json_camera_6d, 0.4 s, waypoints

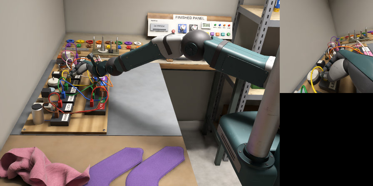R -305 -79 1195, -88 45 11, -15 -50 85, 0, tips 16 37 124, 16 54 125, 7 44 68. Base. Camera 608, 6 -87 -49
{"arm": {"position": [-0.305, -0.079, 1.195], "rotation": [-0.440, -0.740, -0.509, -0.152, -0.497, 0.854], "gripper": 0.000, "thumb": [0.016, 0.037, 0.124], "index": [0.016, 0.054, 0.125], "middle": [0.007, 0.044, 0.068]}, "base": [0.000, 0.000, 0.000]}

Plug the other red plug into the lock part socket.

{"arm": {"position": [-0.305, -0.079, 1.196], "rotation": [-0.443, -0.741, -0.504, -0.143, -0.497, 0.856], "gripper": 0.012, "thumb": [0.015, 0.027, 0.124], "index": [0.015, 0.066, 0.125], "middle": [0.007, 0.044, 0.074]}, "base": [0.000, 0.000, 0.000]}
